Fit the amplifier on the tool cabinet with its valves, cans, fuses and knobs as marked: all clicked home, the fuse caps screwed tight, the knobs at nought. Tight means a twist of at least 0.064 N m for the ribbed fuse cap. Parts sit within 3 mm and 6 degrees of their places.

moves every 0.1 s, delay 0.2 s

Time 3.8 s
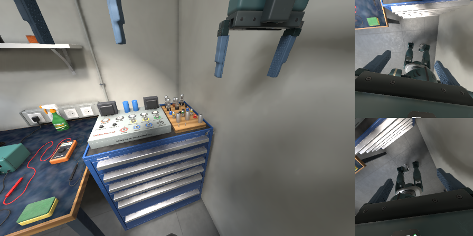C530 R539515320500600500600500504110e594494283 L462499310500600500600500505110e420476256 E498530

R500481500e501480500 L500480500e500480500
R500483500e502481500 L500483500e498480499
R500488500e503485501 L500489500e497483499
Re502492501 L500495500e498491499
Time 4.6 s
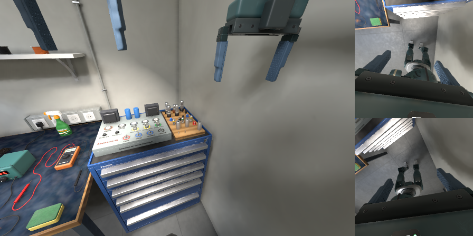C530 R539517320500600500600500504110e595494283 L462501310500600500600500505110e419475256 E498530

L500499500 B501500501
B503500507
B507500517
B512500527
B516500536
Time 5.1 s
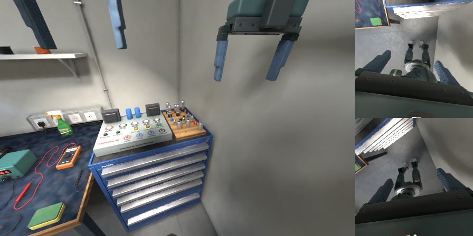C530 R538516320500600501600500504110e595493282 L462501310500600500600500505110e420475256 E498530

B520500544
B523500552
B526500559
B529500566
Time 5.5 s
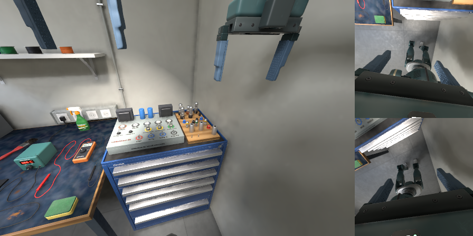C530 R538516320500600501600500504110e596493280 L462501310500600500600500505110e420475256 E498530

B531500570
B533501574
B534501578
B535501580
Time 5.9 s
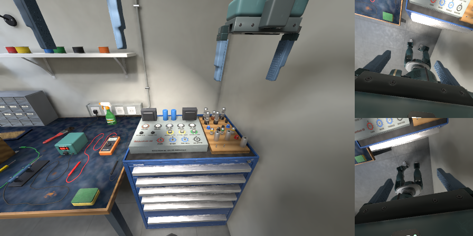C530 R538516320500600500600500504110e597493278 L462501310500600500600500505110e420475256 E498530

B535501580
B535501580
B534501577
B533501573
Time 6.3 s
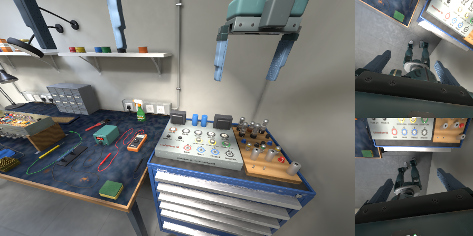C530 R538516320500600500600500504110e597493278 L462501310500600500600500505110e420475256 E498530

B531500570
B528500564
B525500557
B522500551
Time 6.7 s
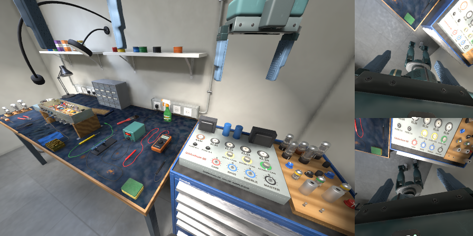C530 R539516320500600500600500504110e596493279 L462501310500600500600500505110e420475256 E498530

B519500543
B515500533
B510500524
B506500515
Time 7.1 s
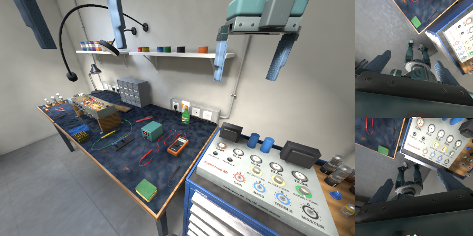C530 R539516320500600500600500504110e595493283 L462501310500600500600500505110e420475255 E498530

hold
hold
B500500500
E490503
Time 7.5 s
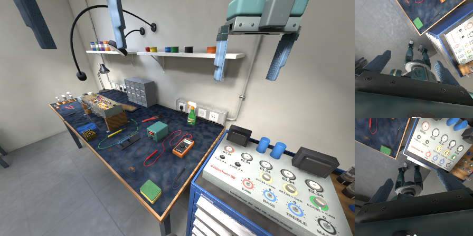C530 R539516320500600500600500504110e595493283 L462501310500600500600500505110e420475256 E498530

E466510
E433520
E402529
E380536
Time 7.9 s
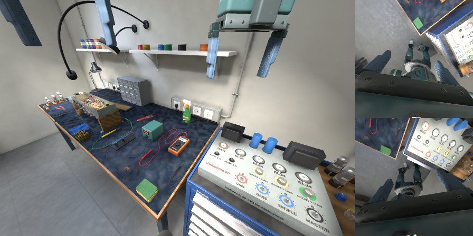C532 R531516323500600501599500512110e591493290 L456500307500600500599500512110e418475249 E493532

E374537
E385534
E412526
E447516
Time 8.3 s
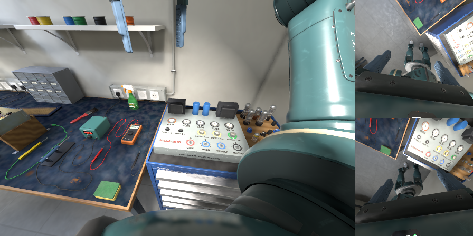C540 R483513327500600501582500558110e551490326 L424497276500600500581500558110e418472208 E465540

hold
hold
hold
hold
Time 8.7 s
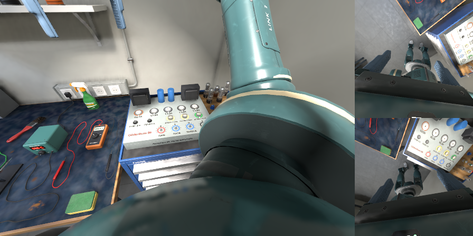C544 R461512320500600500566500575110e527489336 L416496258500600500565500576110e426470190 E451544

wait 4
R501500500499502501500
R501500500498504501500
R502499499497506502500e507498499
R502499499496508503500
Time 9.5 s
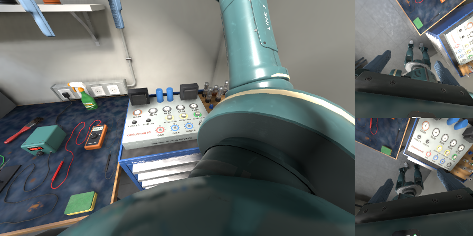C544 R460512320499600499566501575110e526489336 L416496257500600500565500576110e426470189 E451544

R503499499495509503500e513497498
R503499499494511503500
R503498499493514504500e517497498
R504497499491516505500e521497498
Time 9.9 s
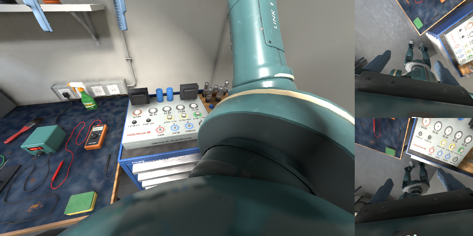C544 R461511319495600493575509565110e530488336 L416496257500600500565500576110e426470189 E451544

R504496499489517506500e523498498
R504495499487519506500e524500498
R504493499485521506500e526501497
R503492499482522507500e527503497
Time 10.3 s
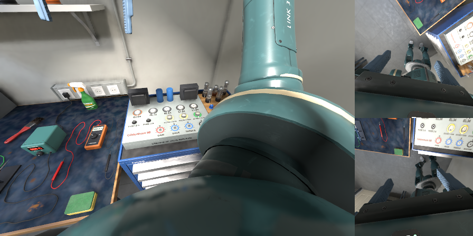C544 R463510319484597481587523543110e539487335 L416496257500600500565500576110e426470189 E451544

R503490499480524507500e529505497
R503487501477525507500e530506497
R503484503474526507500e530508497
R502481505470527507500e531512498
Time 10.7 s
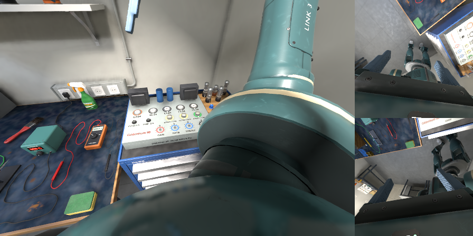C544 R464506319464586464592538501110e551488334 L416496257500600500565500576110e426470189 E451544

R502478507466527507500e530515498
R503475511463526506500e530517498
R505473516459525506500e529520498
R506471521455524506500e528523499
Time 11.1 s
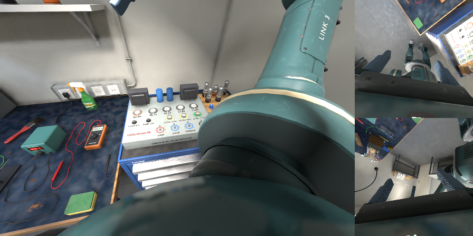C544 R465499321441564450580536453110e565493333 L416496257500600500565500576110e426470189 E451544

R507471526451521505500e526527500
R508473532447518505500e523529501
R510477538444515505500e521532502
R510482543440511504500e517534504
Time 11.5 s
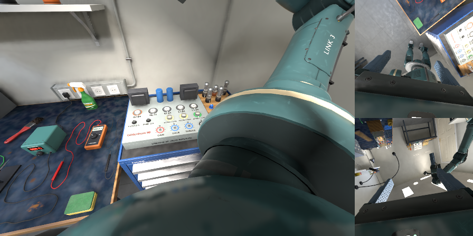C544 R468485331416515447551486415110e577503332 L416496257500600500565500576110e426470189 E451544

R509490547437507503500e513535505
R506500550435503503500e508537507
R501510550433498503500
R494521547433494502500
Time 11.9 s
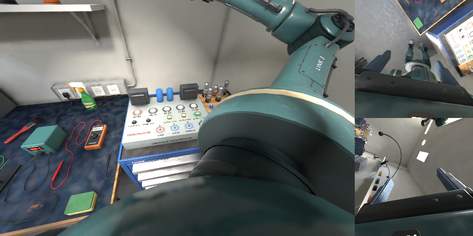C544 R472479350410470470542422454110e584517334 L416496257500600500565500576110e426470189 E451544

R486530543432491501500e494534512
R478537535433488500500e488534514
R471539525437487499500e483531516
R467537514444488496500e480524514 Le499499499
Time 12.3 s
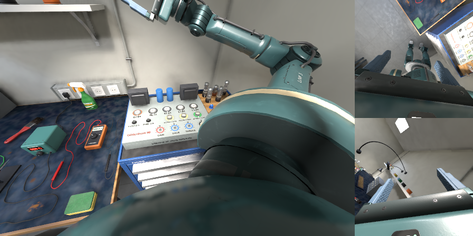C544 R467489369411454504542422547110e584533338 L416496257500600500565500576110e426470189 E451544

R465530503452489494500
R465523493460490491500
R465518484467489489500e475504514
R468514475472489487500e475498513
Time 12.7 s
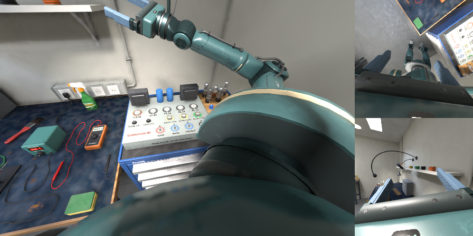C544 R453504373406471519525481595110e575545345 L416496257500600500565500576110e426470189 E451544

R470512467476488485500e472495513
R473511459479487483500e471492512
R477510452482486481500e472486511
R483510448486486480500e473483509
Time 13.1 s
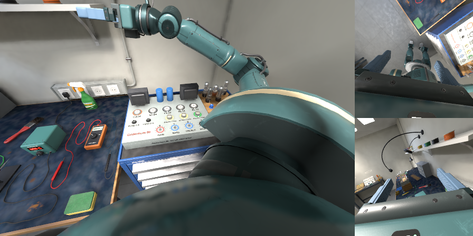C544 R439509360400499509508518598110e563544351 L416495257500600500565500576110e426470189 E451544

R490511446489487478500e475480506 Le499498498
R497514450492489477500e478478504
R504517458495491476500e482477502
R510520471497495475500e488473499
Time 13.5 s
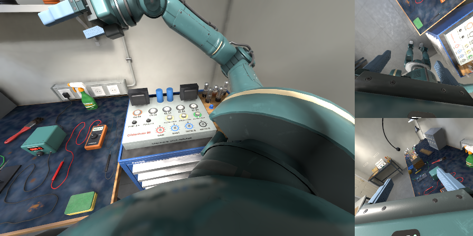C544 R433515338406530487499536593110e551538354 L416496257500600500565500576110e426470189 E451544

R516523487499500474500e494475498
R521525503500506475500e499477496
R525526518501511477500e506480495
R529525529502515479500e511484494
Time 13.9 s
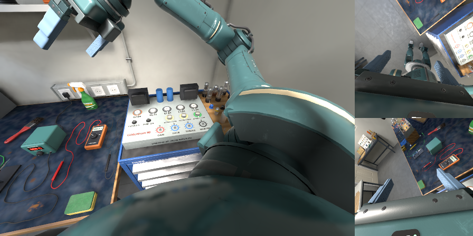C544 R439524328424563483510538592110e545527354 L416496257500600500565500576110e426470189 E451544

R531522535501517481500e513487494
R532520537501518483500e514490494
R533518536501518485500e514493495
R533516533500517486500e513495495
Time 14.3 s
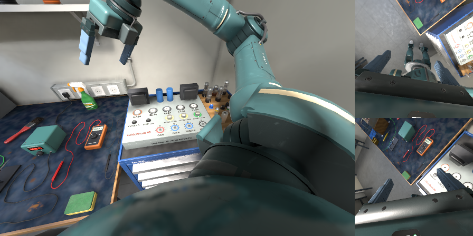C544 R452534341445583500542528586110e550520352 L416496257500600500565500576110e426470189 E451544

R533514530500516487500e512495495
R532512526500515489500e512497495
R531510522500515490500e511498496
R529509520499513491500e509500497
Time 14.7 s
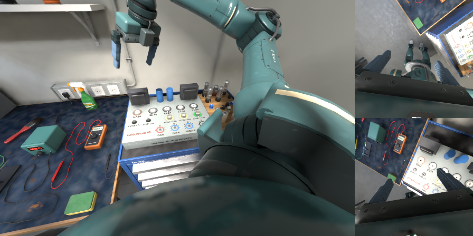C544 R465540354462592511564518574110e556517349 L416496257500600500565500576110e426470189 E451544

R526508516499511492500e508499497
R524507514499511493500e508500497
R521506511500509494500e506499497
R517505509500507495500e505498497
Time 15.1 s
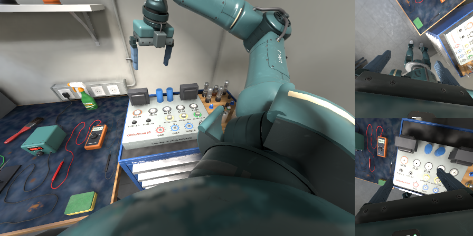C544 R479545364479596517581507558110e561517348 L416496257500600500565500576110e426470189 E451544

R514504507499506495500
R511503505499505496500
R508502503500504498500
R505501502500502499500
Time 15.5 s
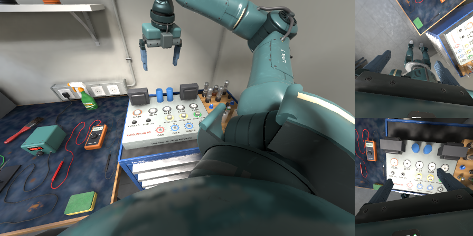C544 R486546368488598518587501549110e563517347 L416496257500600500565500576110e426470189 E451544

hold
hold
hold
R506509500
R514519501501500500500
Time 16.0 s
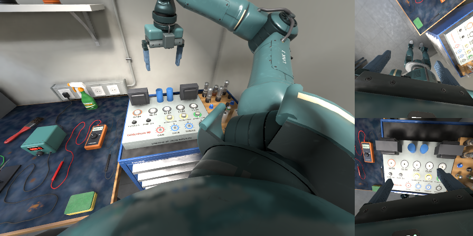C544 R488547368490598518589500546110e564517347 L416496257500600500565500576110e426470189 E451544

R522529502501501501500
R527536503501501501500
R532539502502502501500
R535535500502503500500
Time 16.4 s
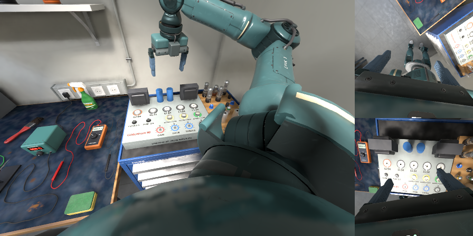C544 R493554369490598519589500546110e570524346 L416496257500600500565500576110e426470189 E451544

R541525497501504500500
R546514494501504500500
R549505491501504501500e525544472
R551500489501505500500e522539470
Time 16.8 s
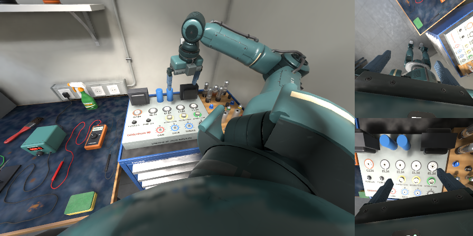C544 R509569369490597522591500542110e583541339 L416496257500600500565500576110e426470189 E451544

R551496487501506500500e522526467
R551494486500507499500e523514465
R550492484500508499500e522507464
R548490481500508499500e522500461
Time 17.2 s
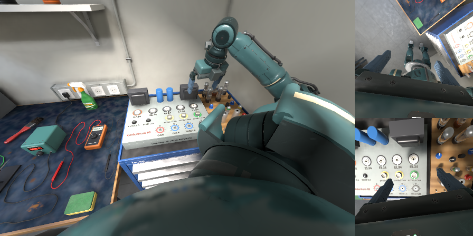C544 R531569364490596525593501535110e594557325 L416496257500600500565500576110e426470189 E451544

R542490475499509499500e523494458
R534490470500509500500e519490458
R523492472500507500500e514490464
R513494478499505500500e509493475
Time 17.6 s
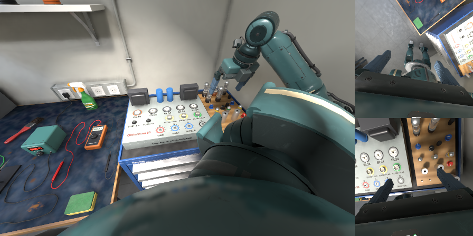C544 R551566356494597525597500523110e604558308 L416496257500600500565500576110e426470189 E451544

R506497488499503499500e504496489
Re501498498
hold
hold
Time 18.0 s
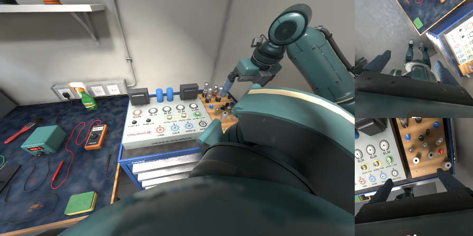C544 R558563347496597526599500516110e609555296 L416496257500600500565500576110e426470189 E451544

R503501506499487499460e504489492
R506502512497473498460e507477487
R508505514497464497460e506469486
R509508514497460497460e504471490
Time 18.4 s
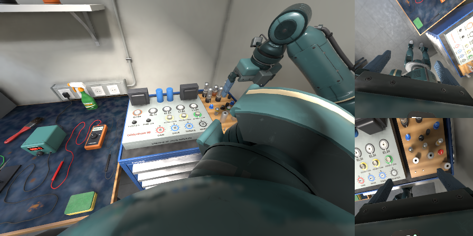C544 R559563347495597524597499523106e610553295 L416496257500600500565500576110e426470189 E451544

R511510514497458497460e502476496
R513511513498457497460
R514512512498456497466e500494509
R515513512499456496500e498490509
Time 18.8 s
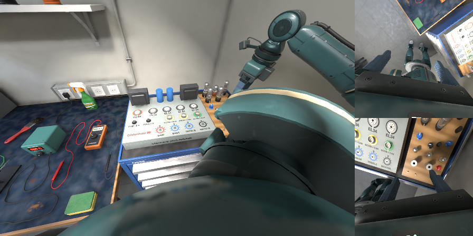C544 R562566352489598514574499567075e611541291 L416496257500600500565500576110e426470189 E451544

R516514511500457495500e498489508
R517514510500457495500e498487507
R518516509501457495500e498490506
R519517509501457496500
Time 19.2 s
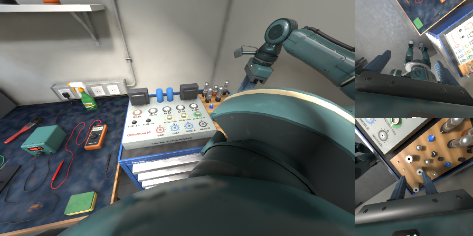C544 R569572358489599500510501599036e611537294 L416496257500600500565500576110e426470189 E451544

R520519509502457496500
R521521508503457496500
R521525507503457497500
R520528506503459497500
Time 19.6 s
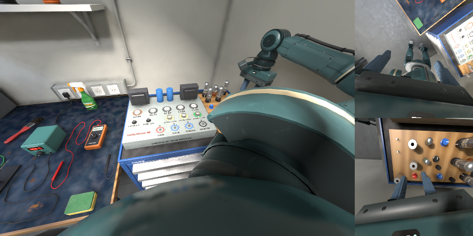C544 R577580362496600495448502585036e610535297 L416496257500600500565500576110e426470189 E451544

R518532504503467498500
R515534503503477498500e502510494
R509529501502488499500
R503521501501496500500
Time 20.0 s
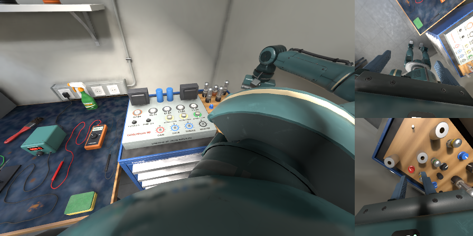C544 R585590365501600497412502547036e611537295 L416496257500600500565500576110e426470189 E451544

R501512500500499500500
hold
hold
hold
